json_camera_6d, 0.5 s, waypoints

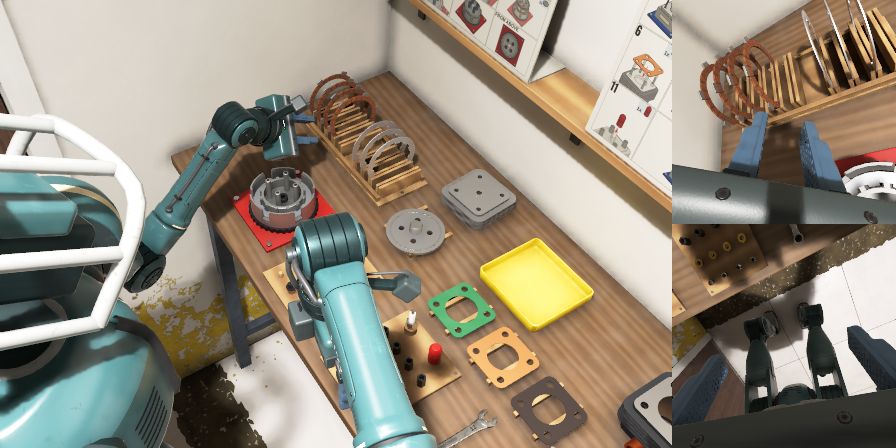R -5 160 870, 1 66 75, 32 71 -63, 110. L -52 -179 1378, 56 -6 83, 16 99 -4, 30. Base. Camera 1047, 0 -66 -75
{"right": {"position": [-0.005, 0.160, 0.870], "rotation": [0.948, -0.242, 0.206, 0.317, 0.712, -0.627], "gripper": 0.110}, "left": {"position": [-0.052, -0.179, 1.378], "rotation": [0.811, -0.158, -0.563, 0.165, 0.986, -0.039], "gripper": 0.030}, "base": [0.000, 0.000, 0.000]}

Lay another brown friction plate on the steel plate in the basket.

{"right": {"position": [-0.006, 0.160, 0.870], "rotation": [0.948, -0.241, 0.206, 0.317, 0.712, -0.627], "gripper": 0.110}, "left": {"position": [0.003, -0.209, 1.393], "rotation": [0.874, 0.325, -0.362, -0.214, 0.925, 0.314], "gripper": 0.030}, "base": [0.000, 0.000, 0.000]}
